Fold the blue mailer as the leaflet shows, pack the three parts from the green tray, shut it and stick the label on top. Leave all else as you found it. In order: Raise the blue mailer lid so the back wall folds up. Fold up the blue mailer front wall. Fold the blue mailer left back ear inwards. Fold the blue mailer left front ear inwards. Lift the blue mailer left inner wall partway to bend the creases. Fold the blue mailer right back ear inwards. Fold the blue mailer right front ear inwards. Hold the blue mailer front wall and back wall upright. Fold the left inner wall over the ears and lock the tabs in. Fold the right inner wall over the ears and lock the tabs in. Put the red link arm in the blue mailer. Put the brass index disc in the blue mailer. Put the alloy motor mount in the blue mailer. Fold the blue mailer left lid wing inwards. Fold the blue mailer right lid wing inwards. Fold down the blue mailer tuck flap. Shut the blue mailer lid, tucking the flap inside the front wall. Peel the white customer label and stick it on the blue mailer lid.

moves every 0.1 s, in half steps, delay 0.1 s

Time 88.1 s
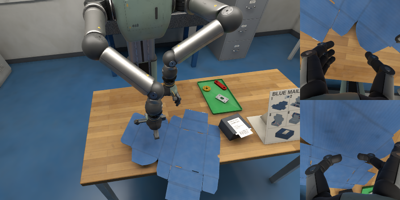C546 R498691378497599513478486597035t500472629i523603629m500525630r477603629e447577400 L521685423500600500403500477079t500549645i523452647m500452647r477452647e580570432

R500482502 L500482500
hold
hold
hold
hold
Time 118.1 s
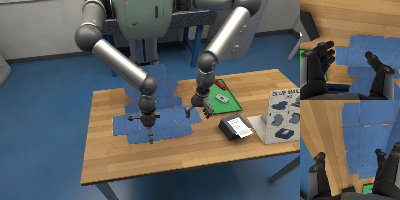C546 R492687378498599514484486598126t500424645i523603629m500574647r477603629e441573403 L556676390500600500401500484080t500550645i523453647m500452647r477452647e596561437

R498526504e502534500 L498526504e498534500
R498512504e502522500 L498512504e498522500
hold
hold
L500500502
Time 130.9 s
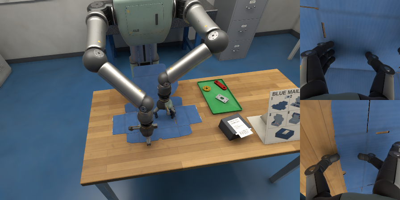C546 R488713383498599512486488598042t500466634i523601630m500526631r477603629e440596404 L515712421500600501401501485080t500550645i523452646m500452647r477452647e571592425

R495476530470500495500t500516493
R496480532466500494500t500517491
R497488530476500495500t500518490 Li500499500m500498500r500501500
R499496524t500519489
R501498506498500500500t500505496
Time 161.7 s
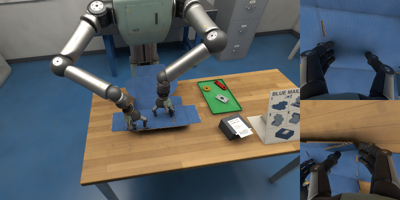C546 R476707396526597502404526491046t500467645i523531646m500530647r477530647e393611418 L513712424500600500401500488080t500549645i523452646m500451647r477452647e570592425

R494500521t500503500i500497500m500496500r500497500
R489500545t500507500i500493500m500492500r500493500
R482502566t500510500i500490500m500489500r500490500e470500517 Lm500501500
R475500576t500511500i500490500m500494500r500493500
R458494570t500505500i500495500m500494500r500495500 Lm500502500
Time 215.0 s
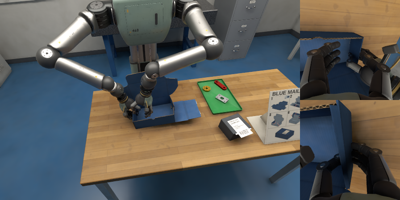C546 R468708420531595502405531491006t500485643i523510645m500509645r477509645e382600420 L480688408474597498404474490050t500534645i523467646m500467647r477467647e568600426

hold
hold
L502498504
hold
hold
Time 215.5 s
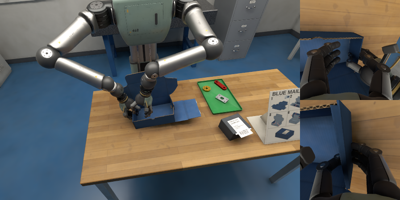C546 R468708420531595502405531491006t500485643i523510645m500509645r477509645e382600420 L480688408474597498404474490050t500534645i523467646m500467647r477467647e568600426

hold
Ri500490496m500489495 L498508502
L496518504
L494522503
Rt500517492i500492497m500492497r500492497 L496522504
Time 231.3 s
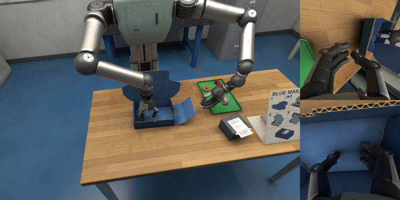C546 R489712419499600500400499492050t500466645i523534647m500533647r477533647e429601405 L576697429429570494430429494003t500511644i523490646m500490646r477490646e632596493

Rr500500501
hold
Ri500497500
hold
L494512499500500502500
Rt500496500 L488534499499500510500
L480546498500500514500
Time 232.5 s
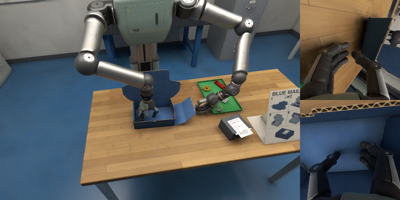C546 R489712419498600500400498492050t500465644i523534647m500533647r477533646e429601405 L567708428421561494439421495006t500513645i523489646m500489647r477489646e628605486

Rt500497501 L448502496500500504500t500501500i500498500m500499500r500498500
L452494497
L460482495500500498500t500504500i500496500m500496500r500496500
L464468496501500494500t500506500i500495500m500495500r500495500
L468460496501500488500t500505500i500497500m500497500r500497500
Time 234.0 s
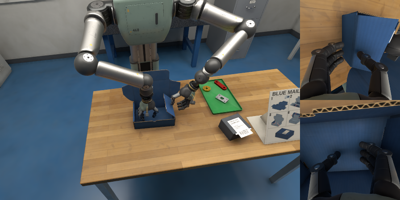C546 R490712419500600500400499492050t500466645i523531647m500534647r477534647e429601405 L533693425449586496414449493035t500528644i523476647m500476647r477476646e623602471

Rt500496500 L470522499501502488500t500504501
R498522504 L484528500501500492500
Ri500501500m500499500 L496530502t500501501
Rr500499501 L502530502500500498500t500499501r500501500
L502530500t500499500i500501500m500501500
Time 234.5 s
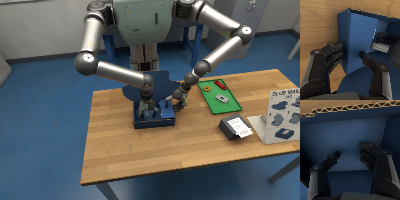C546 R489712419499600500400499492050t500466645i523531647m500533647r477534647e429601405 L526698424458591496410457493041t500533645i523474647m500474647r477474646e617605462

Ri500502500 L502530500501500494500t500495499i500503499m500503499r500503499
L504532500501500490500t500494499
Ri500503500 L504528502501500490500m500503499
Rr500498502 L506524501501500490500i500502500m500502500r500502500
L508518501501500490500t500495499i500502500m500503500
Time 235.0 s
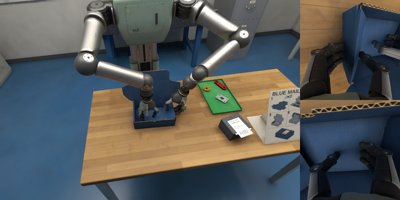C546 R489712419499600500400499492050t500465645i523531646m500533646r477533646e429601405 L527705425462593497408462493036t500530644i523476646m500477646r477476646e614609460

Ri500503501 L508512501501500490500t500494499i500503500r500502500
Rt500497501 L508506501501500492500t500493499i500503500m500503500r500503500
Rm500500501 Lt500492499i500503500m500503500r500503500e495492489
Lt500491498i500503499m500503499r500503499
Rm500500501 Lt500489498i500503499m500503499r500503499
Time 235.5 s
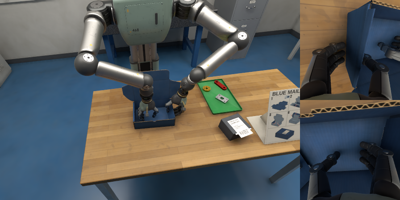C546 R489712419499600500400499492050t500465645i523533646m500533646r477533647e429601405 L529708425468595498405468493031t500529644i523480646m500480646r477480646e612609457

Rr500499501 Li500503499m500503499r500503499
Rt500498501 Lt500488498r500503500
Lt500488497i500503500m500503500r500503500
Lt500487497i500504500m500504500r500503500
Lt500486496i500504500m500504500r500504500
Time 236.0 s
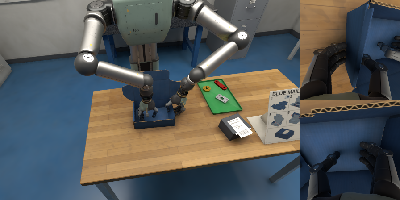C546 R489712419499600500400499492050t500465645i523533647m500533647r477533647e429601405 L528708425468595498405468493024t500526644i523484645m500484645r477484645e612608456

Lt500485495i500504499m500504499r500504499
Li500503499m500504499r500504499
Rr500500501 Lt500485495i500503499
hold
Rt500498501
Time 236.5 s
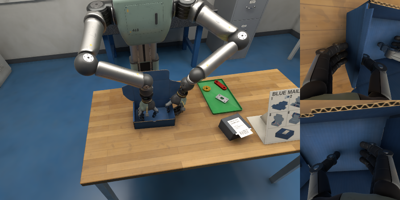C546 R489712419499600500400499492050t500465645i523533647m500533647r477533647e429601405 L528708425469595498405468493019t500524644i523487645m500488645r477488644e612608456

Li500502500
Lt500486496
Rt500498501
R500514504
R500498504m500500501
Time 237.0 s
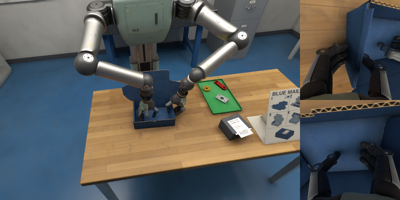C546 R489712419499600500400499492050t500465645i523533647m500533647r477533647e429601405 L528708425469595498405469493018t500524644i523488645m500488645r477488644e611608456

R502478504
R506456503t500501500i500500499m500501500
R512432503t500501499i500499499m500500499r500500499 Lt500486496i500504499m500505499r500504500
R517412506t500502499
R532410500500500496500i500499500 Lt500487496r500504499
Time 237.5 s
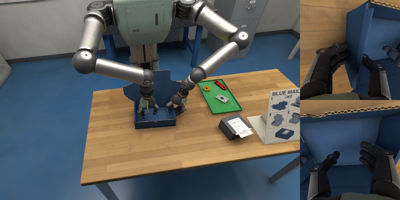C546 R491706419500600500400500492052t500464646i523534647m500533647r477533647e429596404 L529708424469595498405469493017t500522644i523487645m500487645r477487645e612608457

R551428490501500488500
R571452478502500480500
R584482469503500474500
R582498469503500472500
R565500473501500476500
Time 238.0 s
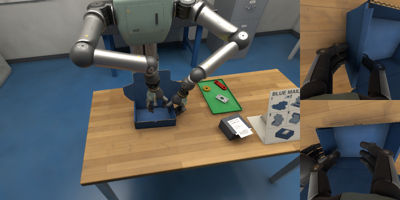C546 R507687415514599501401514492050t500466645i523533646m500533646r477533647e430589403 L529708424469595497405469493017t500522644i523487645m500487645r477487645e612608457

R540500484500500484500
R517500496
hold
hold
hold
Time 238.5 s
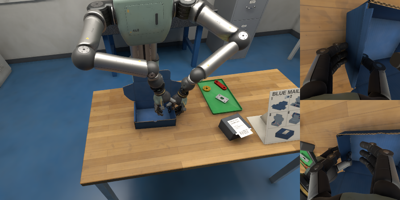C546 R518687410525597502404526492050t500466645i523533646m500533646r477533647e430592403 L529708424469595497405469493017t500522644i523487645m500487645r477487645e612608457

hold
L498504504t500484494i500506498m500507498r500506498
L498506504t500475489i500511496m500511496r500510496
L498508504t500474488i500512495m500512495r500511496
L498508504t500474488i500512496m500513495r500512496
L496506504i500512496r500511496
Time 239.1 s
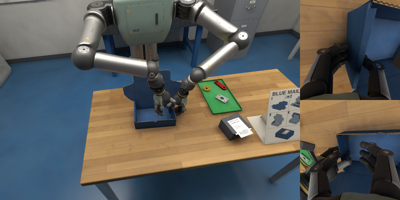C546 R518687410525597502404526492050t500466645i523533646m500533646r477533647e430592403 L530708424469595497405469493010t500518643i523490644m500490644r477490644e612608457

hold
hold
hold
R492500503501500488500t500503500i500498500m500497500r500497500
R485502504503500476500t500505500i500495500m500495500r500495500
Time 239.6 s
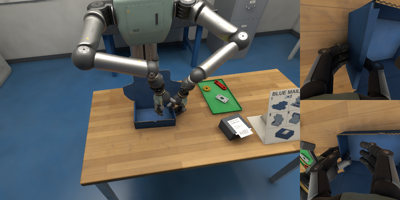C546 R518687411527596502404527492050t500466645i523533646m500533646r477533647e430592403 L530709424470595497405469493007t500517643i523492644m500492644r477492643e612608457

R475506505504500466500t500505500e402526515
R473510507503500460500t500505500i500495500m500495500r500495500e384536527
R475524507503500460500t500505500i500495500m500495500r500495500
R481540506502500464500t500505500m500495500r500495500
R493552505501500478500t500505500i500496500m500495500r500495500
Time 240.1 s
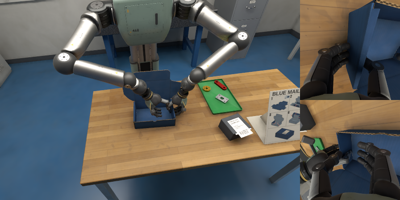C546 R513691412556583504417556494036t500472645i523526646m500526647r477526647e405601409 L529709424470595497405470493007t500516643i523492644m500492644r477492643e612608457

R504562502t500505500i500496500m500495500r500495500
R512566501t500505500i500496500m500495500r500495500
R514564504t500505500i500496500m500495500r500495500
R512550503t500505500i500496500m500495500r500495500
R512534503t500505500i500496500m500495500r500495500
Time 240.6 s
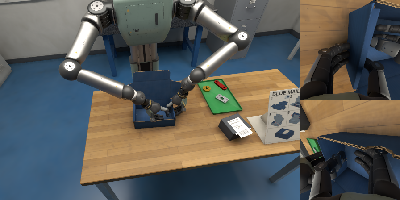C546 R515708413561579505421561494023t500479645i523521646m500519647r477519647e404614414 L529709424469595498405469493006t500516643i523493644m500492643r477492643e612608456

R516518502t500505500i500496500m500495500r500495500
R518508504t500505500i500497501m500496500r500496500 L496504504
R522504504t500505500i500498502m500497501r500497501 L494504503
R524502505t500505500i500498501m500496501r500496501 L492502503
R520498504t500505500i500497501m500496501r500496501 L490502503
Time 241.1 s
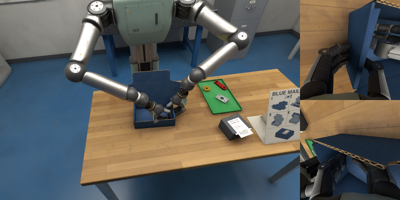C546 R519711413561579504421561494010t500485645i523513646m500512646r477512646e409617414 L529709424470595497405470493006t500516643i523492644m500492644r477492643e612609456

R518496504t500505500i500496501m500495500r500495500 L488504503
R516492504t500505500m500494499r500495499 L488502503
R516492504t500503501i500495500m500496500r500496500 L486502502
R514494504t500502500i500497499m500496499r500497499
Rt500511494i500491496m500489495r500492496
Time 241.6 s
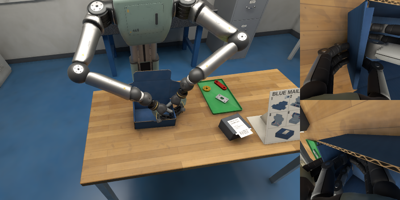C546 R524710413561579504421561494000t500496643i523507647m500509648r477505647e413618413 L528709424470595497405470492004t500514642i523491644m500492644r477493643e611609456

Rt500520487i500486493m500481491r500486493
R506498503t500522485i500486493m500480490r500486493
Rt500519487i500492496m500480491r500490496 Lt500481490i500512495
Rt500514491i500499500m500482492r500493497
R504496502t500509494i500504502m500483493r500496498
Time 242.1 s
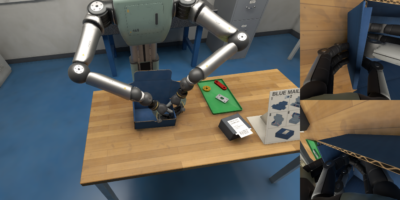C546 R524711413561579504421561493000t500501641i523493640m500510648r477498644e413618413 L528709424470595497405470492004t500514642i523491644m500492644r477493643e611609456

R494498501t500506497i500506503m500485494r500498499 L494502501
R480500500t500504498i500506503m500487495r500499500 L496502502
R468500500t500495501i500512504m500495497r500508502 L500502502
R462492500t500479503i500519504m500510499r500518503 L502502502
R466470498t500471503i500531503m500521499r500530503 L504502502
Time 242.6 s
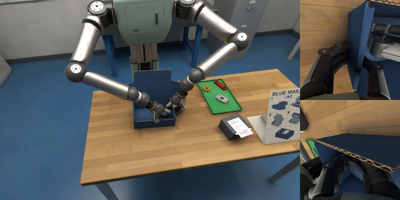C546 R519710413561579504421561494000t500496642i523503644m500510648r477500644e410617414 L528709424469595497405469492004t500514643i523492643m500492644r477493643e611609456

R474450499t500472503 L506502503
R484436500t500480501i500518501m500516500r500520501
R494432501502500502500i500509500r500512500
R504436498500500514500e521448474
R510446497499500528500e561436461
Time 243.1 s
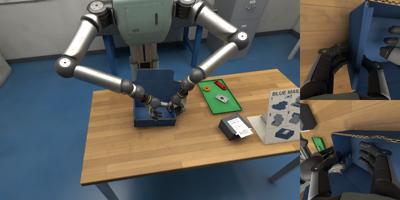C546 R514696413560580504420560494047t500467645i523532647m500532647r477531647e402609413 L529709424469595497405469493004t500514643i523492643m500493644r477493643e612609456

R519462496498500538500r500501500e597438459
R521474494497500544500e615448467
R519482494496500538500e611456478
R513488495497500528500e586470490
R504494498498500516500e551482496
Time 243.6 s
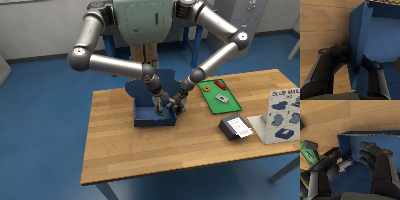C546 R518688410530595502405530493050t500465645i523533647m500533647r477533647e425594404 L529709424469595498405469493004t500514643i523492643m500493644r477493643e612609456

hold
hold
R498498502
R500500502
R506508503
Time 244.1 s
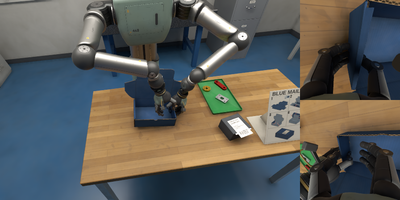C546 R518687410526597501404526493050t500465645i523533647m500533647r477533647e431592403 L529709424469595498405469493004t500514643i523492643m500493644r477493643e612609457

R510518503
R510522503500502500500
R510522503 Lt500485493i500507497m500507497r500506498
R506522503 Lt500495498i500503499m500502499r500502499
R498522502 Lt500501500i500499500m500499500r500499500
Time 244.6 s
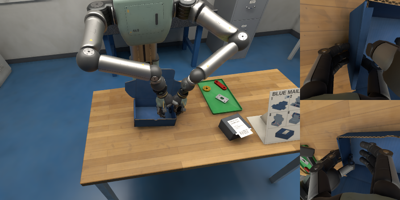C546 R521693410526597501404526494050t500465645i523533647m500533647r477533647e434595404 L529709424469595498405469493004t500515643i523492643m500493644r477493643e612609457

R490520501 L500504504
R486520500 L500506504t500500499m500499500r500499500
R484518500 Lt500499499i500499500m500499500r500499500
R480522500
R480526500t500504500 Lt500497499
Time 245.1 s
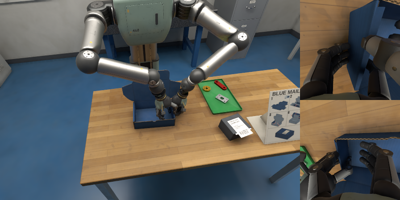C546 R519697410527596501404527494054t500461645i523533647m500533647r477533647e432598404 L529710425469595498405469493009t500518643i523491644m500491644r477491643e612609457

R480530500t500507500
R482528500t500510500
Rt500513500 Lt500497499
Rt500516500 Lt500496499
Rt500518500
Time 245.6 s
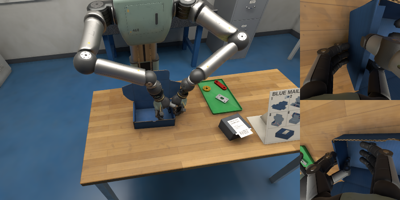C546 R518698410530595501405530493059t500456645i523533647m500533647r477533647e429599404 L529710425469595498405469493009t500518643i523491644m500491644r477491643e612609457

Rt500520500
R492518501t500521499 Lt500496499
R498510502t500522499
R504500502t500522498
R504490502t500520498 Lt500496498
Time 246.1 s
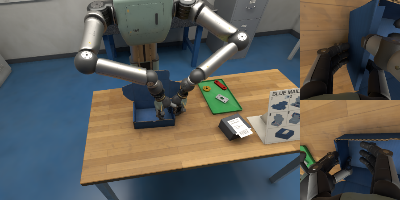C546 R520697410529596501405529493052t500463645i523533647m500533647r477533647e430599404 L529710425469595498405469493009t500517643i523491644m500491644r477491643e612609457

R496496502t500517497 L500498500
R486510502 Lt500495498
R478522501t500509498
R472530501t500508498 Lt500498500i500495503m500495503r500495503
R470534501t500508498 Lt500503502i500497503m500498503r500497503
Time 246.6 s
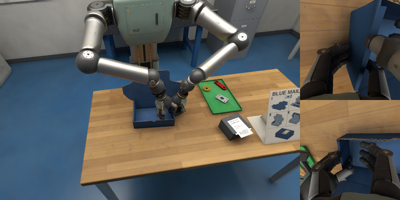C546 R520696410529596501404529494046t500469645i523533647m500533647r477533647e432598404 L529710425469595498405469493009t500518643i523491644m500491644r477491643e611609457

R472536501t500509498 Lt500504502i500500503m500500503r500499503
R480534502 Lt500502501i500500501m500500501r500500501
R490528503 Lt500494498i500502499m500502499r500502499
R496518504 Lt500487496i500505498m500505498r500505498
R502508504 Lt500484494i500507497m500507497r500507497
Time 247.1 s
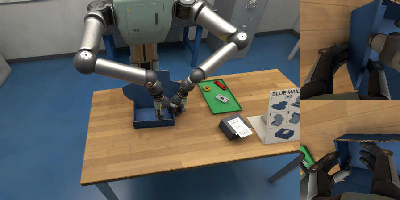C546 R519697410530595501405530493050t500465644i523533647m500533647r477533647e429599404 L529710425469595498405469493012t500519644i523489646m500489646r477489646e612609457

R504496504t500512500 Lt500488495i500504498m500504498r500504498
R506484505 L500496500t500494499i500499500m500500499r500499500
R506474505t500507500 L500494500t500502501i500492501m500492501r500493501
R504464504t500502501 L496494502500502500500t500508501i500487501m500488501r500488501
R500470504t500492501 Lt500512501i500485501m500485501r500485501
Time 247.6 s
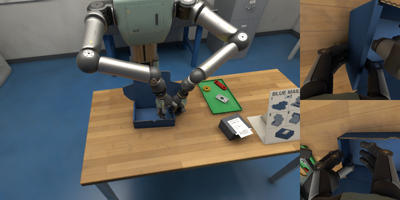C546 R521693410526596501404527494039t500476644i523533647m500533647r477533647e433597404 L529709424469595498405469493011t500516644i523487646m500487646r477487646e612609457

R498486502t500490501 Lt500510501i500490501m500490501r500490501
L498498502t500505500i500495500m500495500r500495500
Li500499500m500499500
Rt500497500 Lr500501500
hold
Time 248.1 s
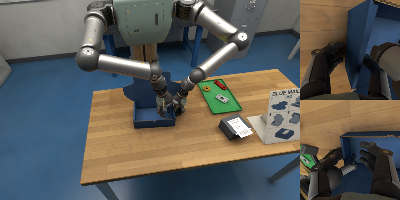C546 R521690410526597501404526494048t500467645i523533647m500533647r477533647e434594404 L529709425469595498405469494032t500526645i523476646m500476647r477476647e611609456

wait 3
L498500504
hold
hold
R496496504 L500494502
R480482502 L500474502
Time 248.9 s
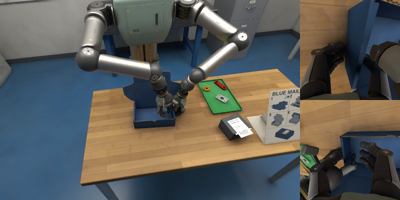C546 R521690410526597501404526494049t500466645i523533647m500533647r477533647e434594404 L529709425469595498405469493032t500526645i523476646m500476647r477476647e611609456

R460466497 L502448502
R434454496502504498500 L504422502500496498500
R414450496503508494500t500499500i500501500m500501500r500501500 L506406497504488496500t500502500i500498500m500498500r500498500
R402464493505516489500 L519414490513458493500t500505500i500495500m500495500r500494500
R394480490510526483500 L532430482521428490500t500509500i500491500m500492500r500491500
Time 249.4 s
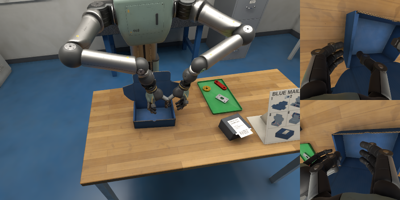C546 R505680409529596501404529498050t500465645i523534647m500533647r477533647e418589404 L531691424470596498406470485034t500527645i523475647m500475647r477476647e615601457

R392492490514530480500t500499500 L539454476524412487500m500492500r500492500
R392496492517530478500 L541472475524406485500m500495500e490478481
R390498491517530478500 L543480477520402484500e489462477
R392498490516530480500 L543484479516404486500e487448474
R390498489518530480500 L545486479514404485500e487448476
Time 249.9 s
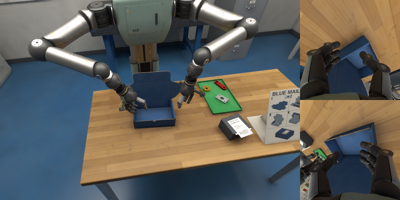C546 R476678407548588503416545530051t500465645i523534647m500533647r477534647e378591422 L542681418485599499450491414050t500534645i523467647m500467647r477467647e615592454

R394498492520528480500 L546486481510404485500e490452483
R396498492523528478500 L553488492508404487500e497458492
R404498495527530475500 L562494505505406489500
R429498506534530468500 L573502528503414490500e526474533
R462500518541530462500 L580510553501426494500e542484557
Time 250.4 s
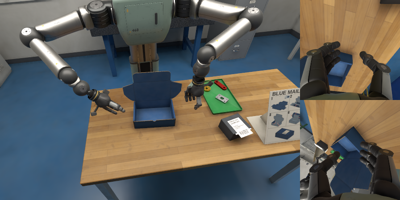C546 R449678405567574505440550562051t500465645i523534647m500533647r477534647e355589449 L557679415498600500536501407050t500535645i523467647m500467647r477467647e614581453

R489500525545526463500 L581512566500436498500e553500579
R507500531546522463500 L580516572500444500500
R516498532549520461500 L581514570500446500500
R518502532549516461500 L579516569500446500500
R518502532550512463500 L579516569500446500500
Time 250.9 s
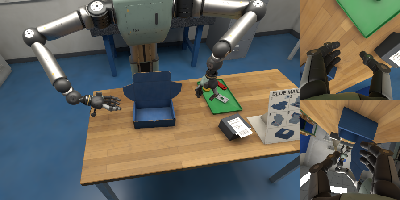C546 R449677412590541512473532591051t500465645i523534647m500533647r477534647e352593455 L580683433500600500581500442050t500535645i523467647m500467647r477467647e628581475

R518502532550510463500 L578516571500446500500
R517500528540506470500 L577514569500448500500
R514500522529502479500 L576514571500448500500
R509498511517502488500 L578516571500446500500
R504498504 L579516569500446500500
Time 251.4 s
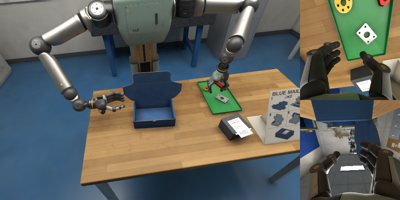C546 R453677419598510516484501599051t500465645i523534647m500533647r477534647e355603454 L601687451500600500599500489050t500535645i523467647m500467647r477467647e634584506

L579514569500446500500
L577514567500446500500
L575514569500448500500e481500578
L573514567500450500500e480502570
L562512555500456498500e482506550
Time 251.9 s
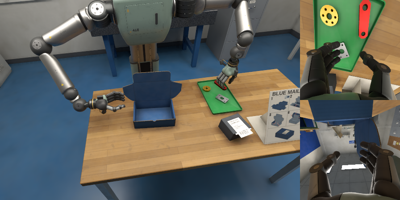C546 R454677419598509515484500599051t500465645i523534647m500533647r477534647e355604454 L623691470499600500592501540050t500535645i523467647m500467647r477467647e631584532

L546508541500468498500e489502529
Re503498492 L524504521500484500500e494500513
L507500509
hold
hold
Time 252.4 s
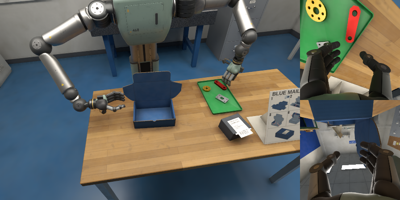C546 R454676419598509515484500599051t500465645i523534647m500533647r477534647e355604453 L632693477499600500582500557050t500535645i523467647m500467647r477467647e628584540

B499500499
B491499496
L498498502500498500500 B476497490
B461496483
B451496479
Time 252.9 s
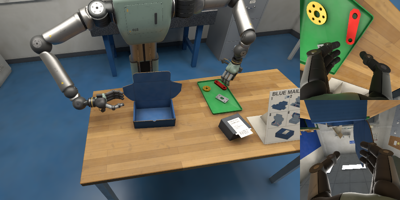C546 R450677425599509514486500599051t500465645i523534647m500533647r477534647e353604459 L630694479499600501583500556050t500535645i523467647m500467647r477467647e627584543

B449495479
B453495481
B464497484
B481499491
hold
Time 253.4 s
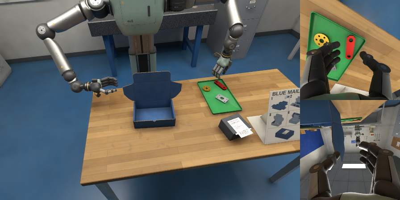C546 R437676454599509506494501600051t500465645i523534647m500533647r477534647e344604494 L620692495500600499586500550050t500535645i523467647m500467647r477467647e623584557

hold
L501502494
hold
hold
hold
